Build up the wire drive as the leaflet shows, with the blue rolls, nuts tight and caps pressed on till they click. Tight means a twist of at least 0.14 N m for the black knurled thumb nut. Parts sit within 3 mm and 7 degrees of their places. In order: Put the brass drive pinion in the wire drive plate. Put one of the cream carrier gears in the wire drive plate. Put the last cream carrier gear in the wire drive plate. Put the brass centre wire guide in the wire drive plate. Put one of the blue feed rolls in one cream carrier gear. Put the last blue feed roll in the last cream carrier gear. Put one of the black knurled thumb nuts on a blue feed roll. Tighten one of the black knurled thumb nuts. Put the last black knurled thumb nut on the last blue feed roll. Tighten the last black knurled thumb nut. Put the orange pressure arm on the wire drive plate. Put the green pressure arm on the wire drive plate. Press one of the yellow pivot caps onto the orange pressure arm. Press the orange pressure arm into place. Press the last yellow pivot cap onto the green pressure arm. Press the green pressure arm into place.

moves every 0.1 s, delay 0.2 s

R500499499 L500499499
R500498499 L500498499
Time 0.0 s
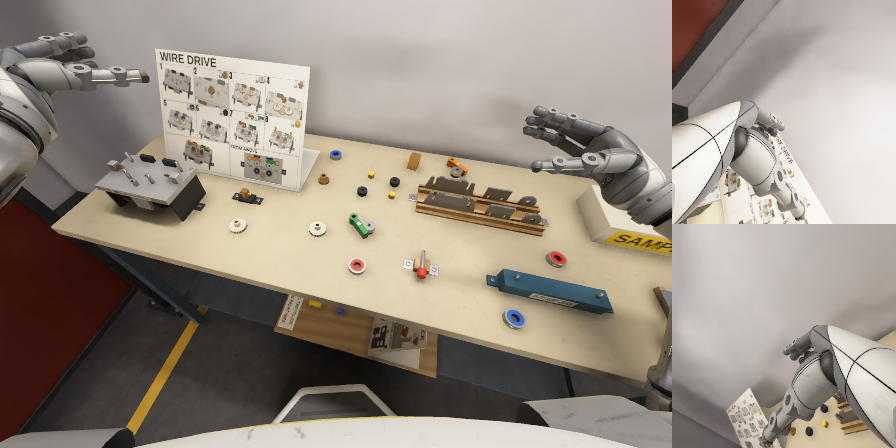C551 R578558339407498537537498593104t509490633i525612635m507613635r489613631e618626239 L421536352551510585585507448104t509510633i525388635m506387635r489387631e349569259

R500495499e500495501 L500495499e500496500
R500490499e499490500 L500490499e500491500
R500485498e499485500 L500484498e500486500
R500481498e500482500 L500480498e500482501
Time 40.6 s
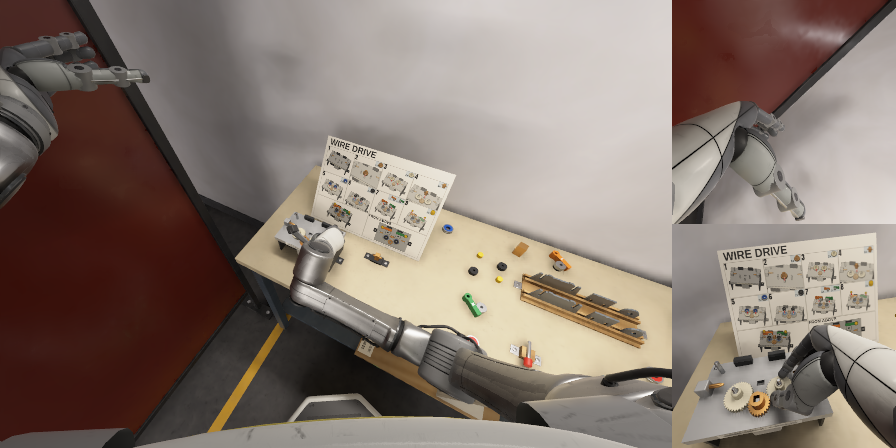C551 R486668369459578547578504562012t515529635i517566636m507549568r489546561e555638276 L421536352551510585585507448104t509510633i525388635m506387635r489387631e349569259

R501498499t499493500i500514500m500499506
R501495499t498491500i499515500m500498509r500499506
R501485499m500499506r500499505
R503475499499499500500i500503500m500500505r500499505
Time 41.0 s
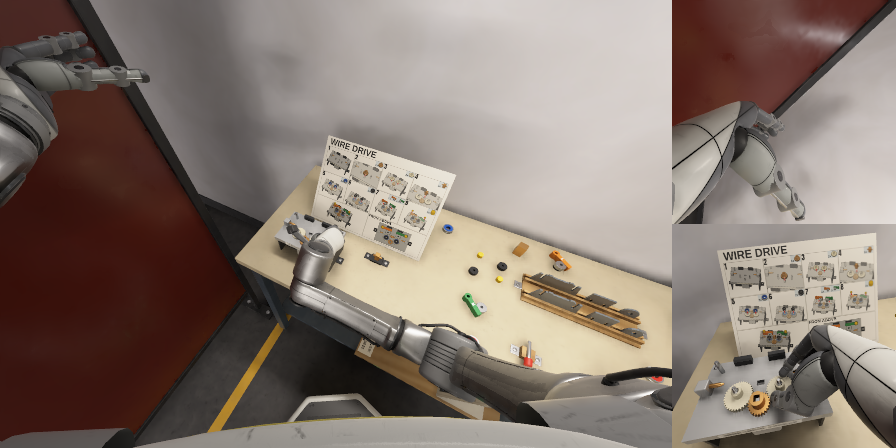C551 R486667369459578547578504562016t515527634i517571635m507548573r489545565e555638277 L421536352551510585585507448104t509510633i525388635m506387635r489387631e349569259

R513468499496496497500t500499500m500500502e508495511
R526466500493493493500e518493516
R541473500491491490500e528493515
R551484498490491490500e536494510
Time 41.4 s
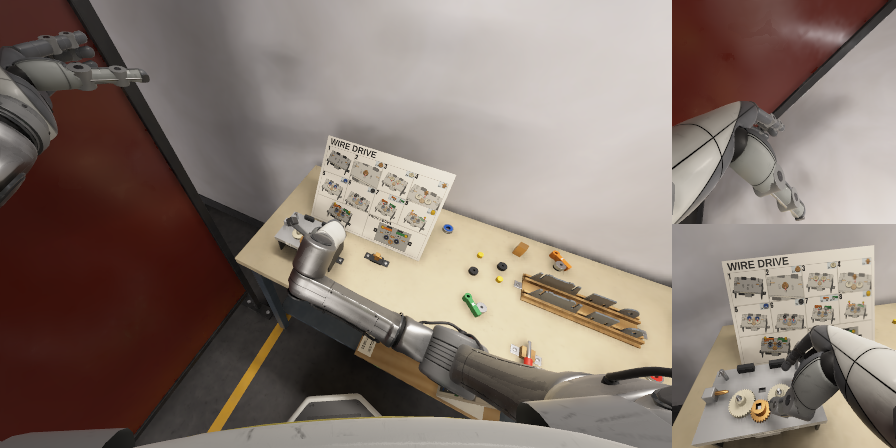C551 R488659369459580544577504564028t514520634i517581636m507547580r489544571e557638278 L421536352551510585585507448104t509510633i525388635m506387635r489387631e350569259

R555493498491491490500e541493507
R555499498492491489500e542492504
R554507497492491489500e542491501
R551515497492491489500e541491499
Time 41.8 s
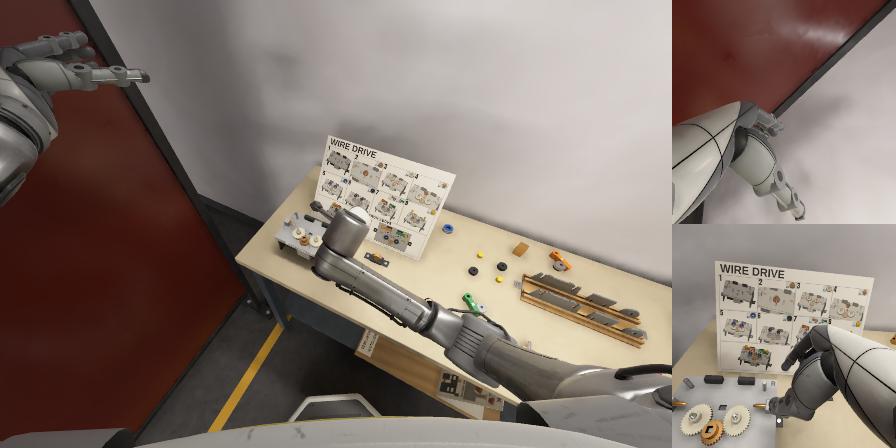C551 R506652368466590528569503572028t514520634i517581636m507547580r489544572e571635282 L421536352551510585585507448104t509510633i525388635m506387635r489387631e349569258

R544526498492491489500
R536534499493491489500
R524538499493491488500
R513536499494491488500
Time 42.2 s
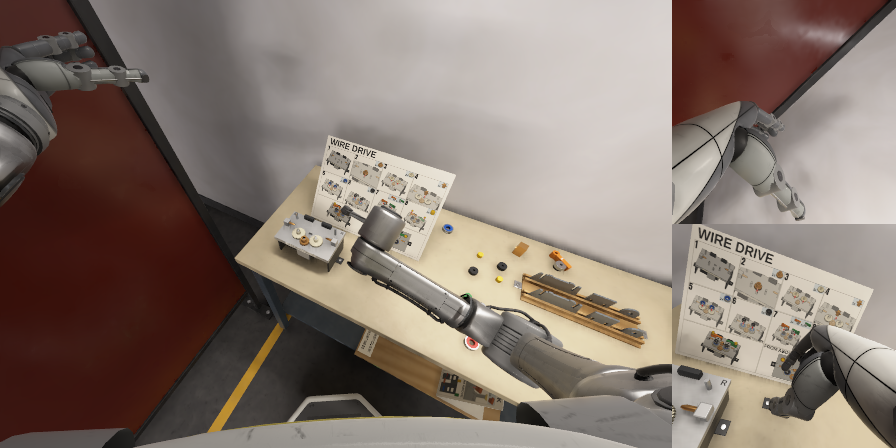C551 R527658367478596514559502581028t514520634i517581636m507547580r489544572e587632281 L421536352551510585585507448104t509510633i525388635m506387635r489387631e349569258

R505529500494491488500e500494511
R501521500495492489500e498493513
R500511500497494493500
hold
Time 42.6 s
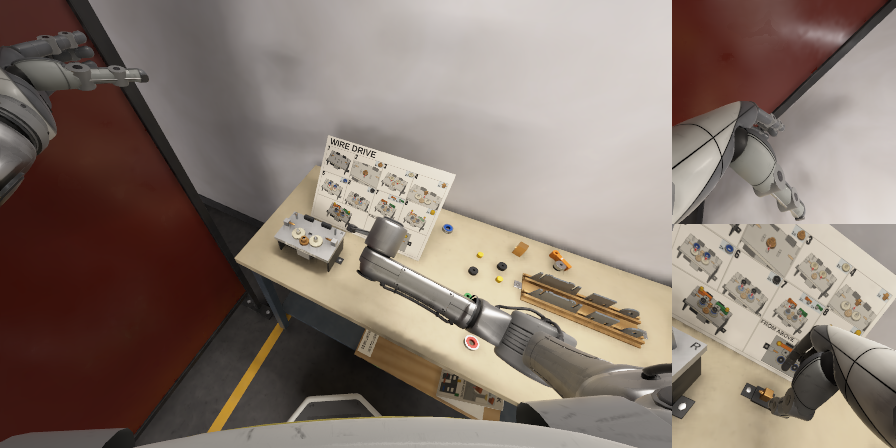C551 R534673366494600503548500588028t514520634i517581636m507547580r489544572e591630282 L421536352551510585585507448104t509510633i525388635m506387635r489387631e349569258

hold
hold
R501505499500501500500t501503500i500498500
R501511499t501506500i500494500
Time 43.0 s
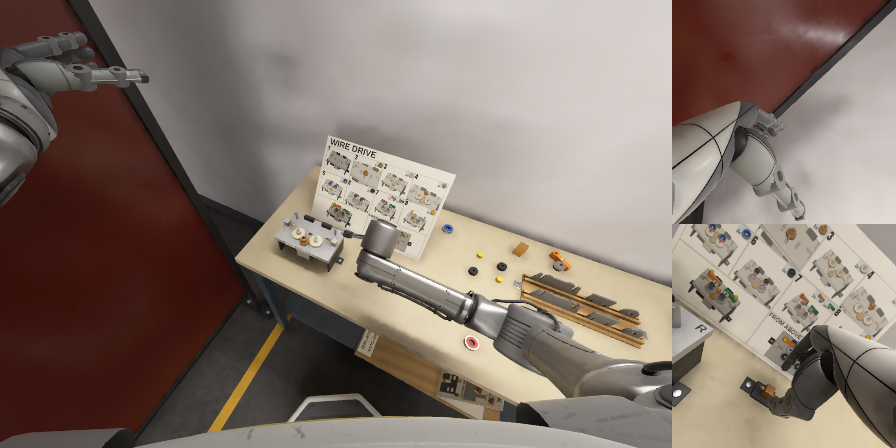C551 R534677366500600500543500590028t514520634i517581636m507547580r489544572e590629284 L421536351551510585585507448104t509510633i525388635m506387635r489387631e349569258

R501514499500501500500
R501512499t501505500i500494500
R500510499t501504500i500494500
R500508499t501504500i500494500
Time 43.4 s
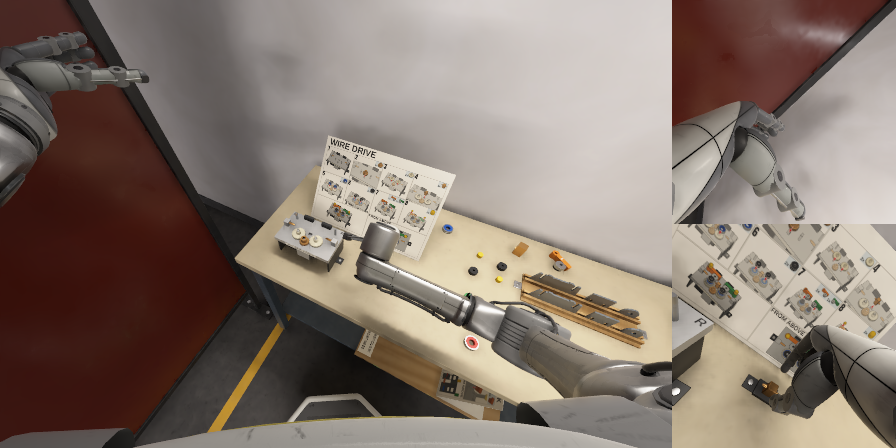C551 R534680366500600500545500590020t514525634i517576636m507547580r489544572e589630284 L421536352551510585585507448104t509510633i525388635m506387635r489387631e349569258

R501505499t501505500i500494500
R501502499t501505500i500494500
R501501499t501504500i500494500
R501502499t501505500i501493500
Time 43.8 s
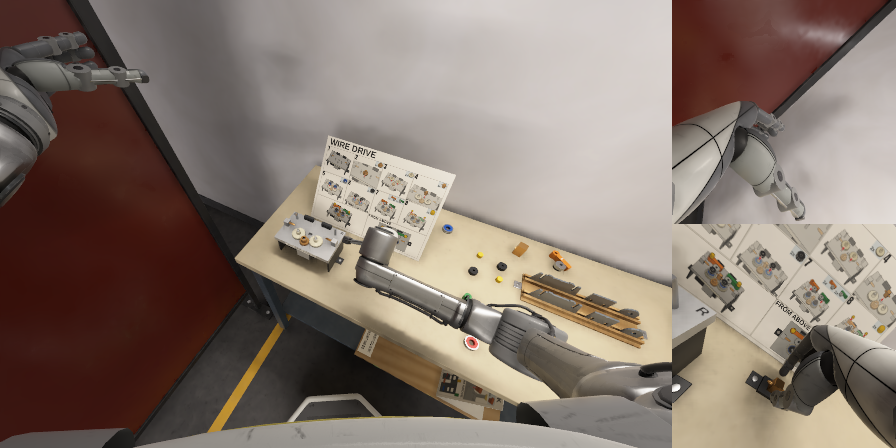C551 R534684366500600500545500589013t515529634i517570636m507547580r489544572e588630283 L421536352551510585585507448104t509510633i525388635m506387635r489387631e349569258

Rt501505500i501493500
Rt501505500i501493500
Rt500504499i500495498r500500499
Rt501510496i502489495m500500498r500500497
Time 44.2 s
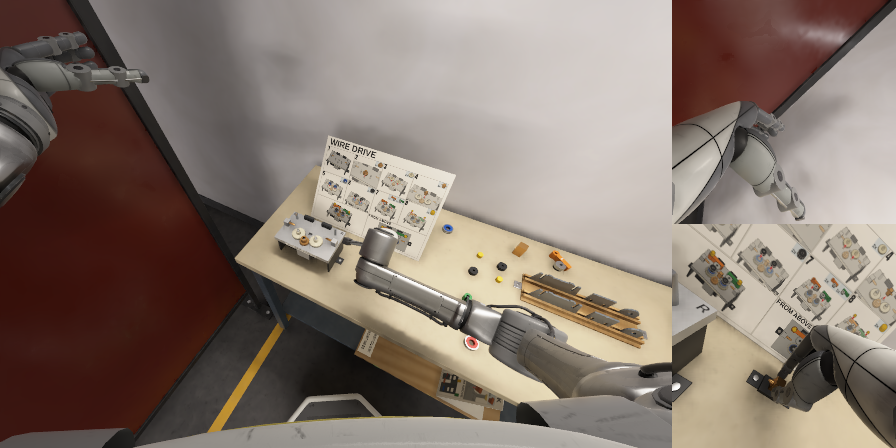C551 R534685366500600500545500589004t516535635i517563636m507547580r489544572e588631283 L421536352551510585585507448104t509510633i525388635m506387635r489387631e349569258

Rt502516494i503483492m500500496
Rt502518494i503483493r500500497
Rt501517494m500500497r500500497
Rt501517495m500500497r500500497
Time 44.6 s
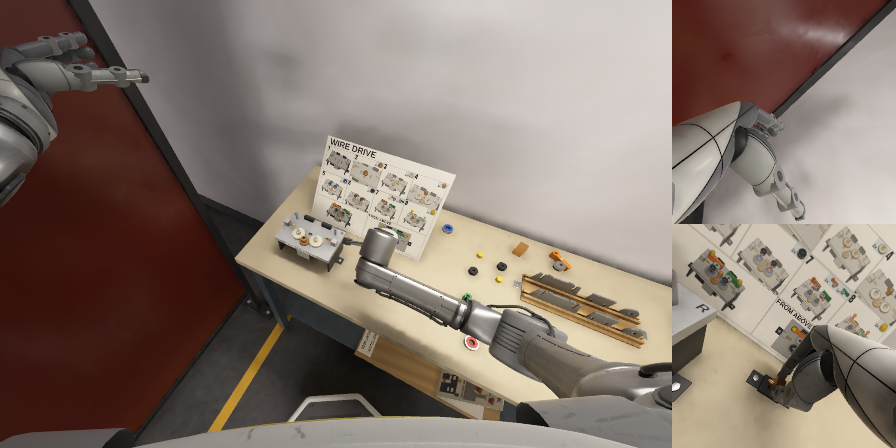C551 R534685366500600500545500589002t516536634i518561635m507547578r489544569e588631283 L421536352551510585585507448104t509510633i525388635m506387635r489387631e349569258

R501497499t502517495m500500497r500500497
R501487499500501500500t502517495m500500497r500501497
R501473499t502517494m500500497r500501497
R498459500t502517494m500500497r500501497e504493511
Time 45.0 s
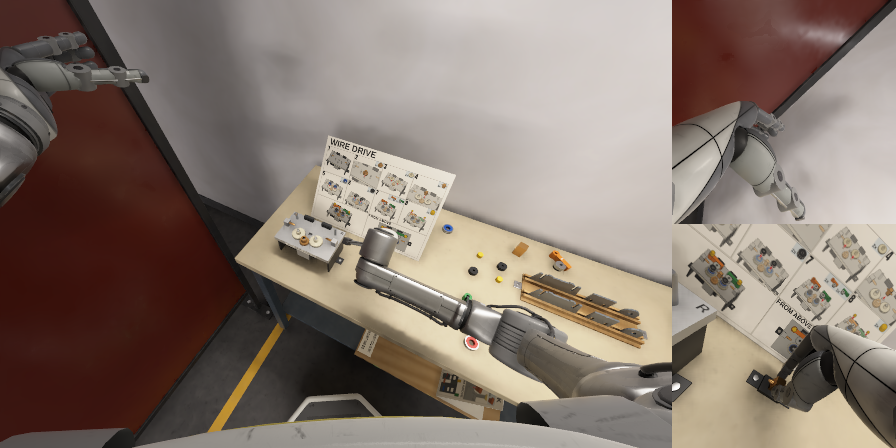C551 R534685366500600500545500589002t516536634i518560635m507547574r489544566e588631283 L421536352551510585585507448104t509510633i525388635m506387635r489387631e349569258

R495449501t502517494m500500497r500501497e502490517
R488445502t502517495m500500497e493490521
R479446504t502517495m500501498r500501498e482491525
R466456506t502517495m500501498r500501499e469492529
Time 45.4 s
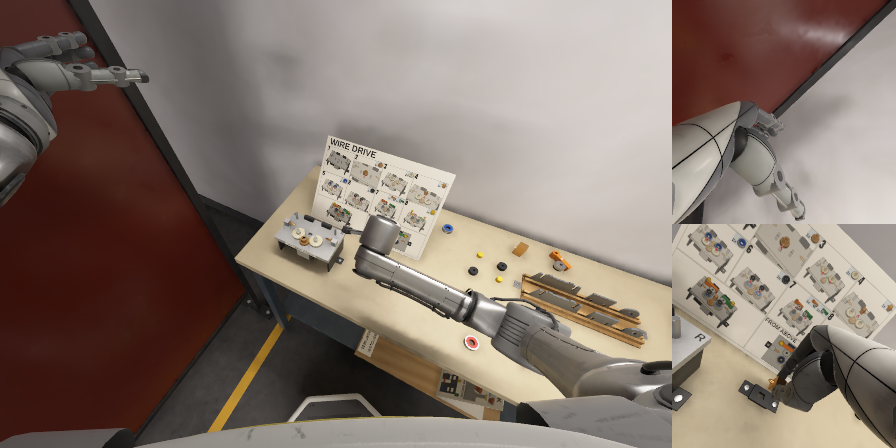C551 R533670367500600500546500589002t516536634i518561635m507547571r489545562e589628286 L421536352551510585585507448104t509510633i525388635m506387635r489387631e349569258

R456465508500500499500t502517494e459491531
R448477509t502517494e452490528
R444485510t502517494e449489525
R443492511500501500500t502517494e448488521
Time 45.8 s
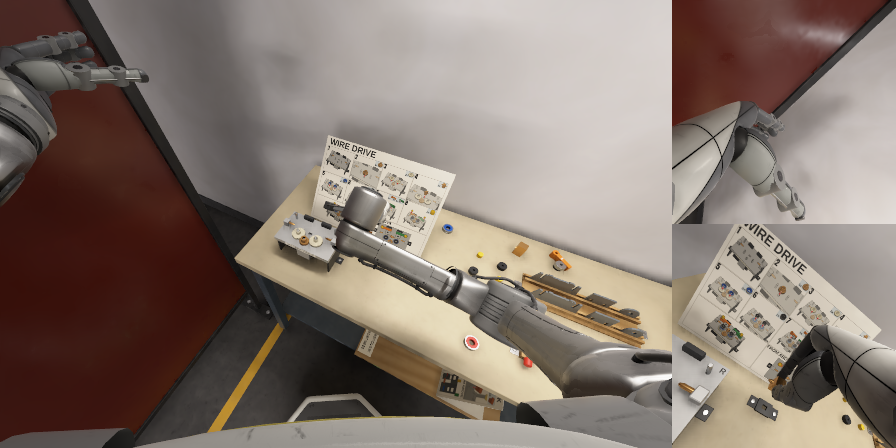C551 R521652369500600500546499589002t516536634i518561635m507548568r489546560e579625297 L421536352551510585585507448104t509510633i525388635m506387635r489387631e349569258

R444498510t502517494e448488518
R445504510t502517495e449487513
R448510510t502517495e451487509
R461519507501500500500t502517495e464491503
